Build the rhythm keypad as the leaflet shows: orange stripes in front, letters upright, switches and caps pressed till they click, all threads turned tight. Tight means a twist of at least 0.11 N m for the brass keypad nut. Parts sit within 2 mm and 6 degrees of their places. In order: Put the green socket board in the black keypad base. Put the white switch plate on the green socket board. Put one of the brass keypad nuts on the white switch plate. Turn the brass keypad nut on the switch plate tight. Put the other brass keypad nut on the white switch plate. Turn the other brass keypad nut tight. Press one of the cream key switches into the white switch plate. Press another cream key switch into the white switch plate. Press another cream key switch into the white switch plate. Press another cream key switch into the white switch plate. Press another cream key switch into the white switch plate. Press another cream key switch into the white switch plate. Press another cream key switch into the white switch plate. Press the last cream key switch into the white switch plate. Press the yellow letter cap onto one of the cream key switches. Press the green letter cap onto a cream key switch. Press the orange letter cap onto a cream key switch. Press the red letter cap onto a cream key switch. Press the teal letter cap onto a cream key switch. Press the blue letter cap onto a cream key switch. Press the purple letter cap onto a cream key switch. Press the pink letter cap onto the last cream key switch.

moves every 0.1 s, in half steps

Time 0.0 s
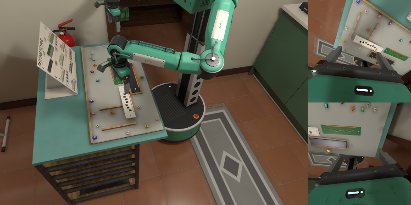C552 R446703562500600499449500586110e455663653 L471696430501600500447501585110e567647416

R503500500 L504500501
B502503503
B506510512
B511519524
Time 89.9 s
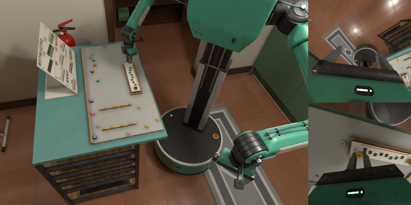C552 R470751537499600500568501427019e521641598 L576696322501600500412501548110e667647356

R495500514502406501500e480516490
R502500504502402501500e476516489
R504502501500400500500e474514491
R503502502500402500500e473514489
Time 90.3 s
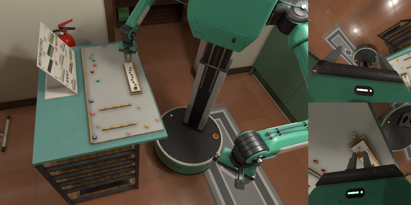C552 R469751539499600500600501493019e521641598 L576696322501600500412501548110e667647356

R502502501502402501500e473516489
R504502501502402501500e473516489
R504500501500402500500e474514491
R504500501500400500500e474512491
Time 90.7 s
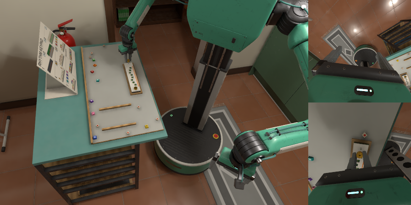C552 R468751539499600500578501563019e521641598 L576696322501600500412501548110e667647356

R504502501502400501500e472512491
R504502501502404501500e477516490
R503504502500410500500e491528488
R502510501500422500500e502540484
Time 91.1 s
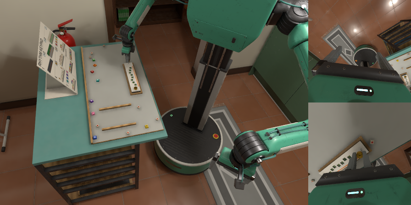C552 R468751539499600500515500599019e523642598 L576696322501600500412501548110e667647356

R503520500500452503500e506550479
R503526500500478503500e503552477
R504518501e491538483
Re478520489
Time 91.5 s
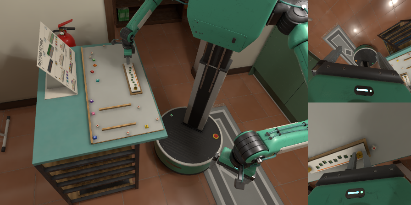C552 R468755539498600500491500600019e528649595 L576696322501600500412501548110e667647356

hold
hold
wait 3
R505502506500500497500
R506504515502500494500
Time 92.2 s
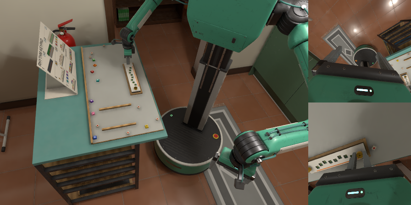C552 R469755539499600500491500600019e528649596 L576696322501600500412501548110e667647356

R504506511
R504508505
R504508501499500502500
R504508501
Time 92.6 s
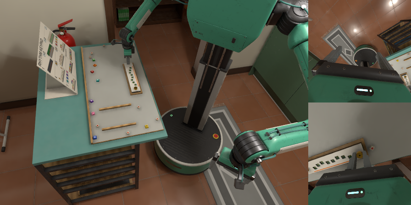C552 R469757541501600500491500600019e527648595 L576696322501600500412501548110e667647356

R504510501500500503500
R502510501500506503500
R502506501500546500500e515548477
R502504501500588500500
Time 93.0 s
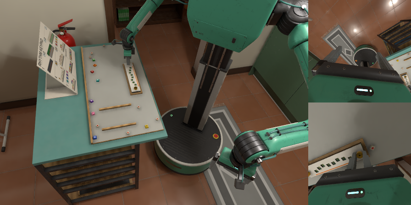C552 R469758541500600501506499600019e531652594 L576696322501600500412501548110e667647356

R502504501499606502500e558584451
R502504501499608502500
R502504501499608502500e550584435
R500504503499610502500
